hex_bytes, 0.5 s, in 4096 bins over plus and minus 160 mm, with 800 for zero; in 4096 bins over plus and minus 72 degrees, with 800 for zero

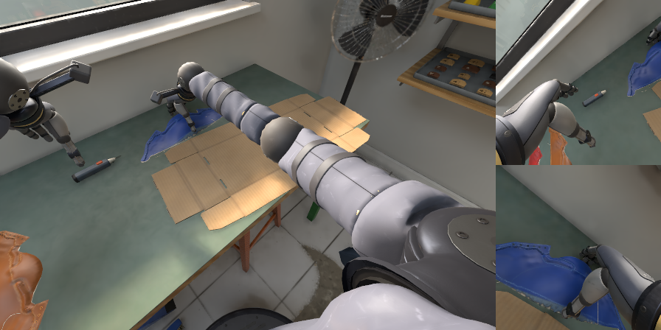R -228 493 620, 0 100 0, -68 0 73, 96, tips 12 -19 119, 20 109 122, 4 100 126, -13 100 122, -28 101 104. L -384 343 344, 0 100 0, 68 0 -73, 96, tips 15 12 123, 21 -106 124, 4 -106 125, -13 -107 122, -28 -104 102. Base. Head -27 50. Camera 1295, 0 76 65, 100 0 0

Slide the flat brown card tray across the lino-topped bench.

8058007BB80080080000081C8BF85E8057EB80E80080C8037FF8187FD7FF809806800800800800800800000800800800800800800800800800800800800800800800800800800800800
